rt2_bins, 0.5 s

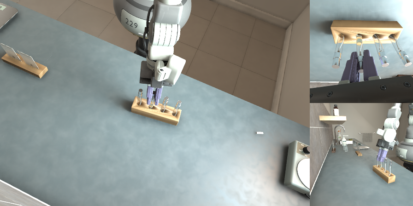R 460 202 103, 34 13 -93, -36 93 0, 14. Camera 812 283 721, -48 -10 -87, -40 91 12

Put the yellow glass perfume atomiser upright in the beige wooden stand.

0 128 128 122 128 128 128 255
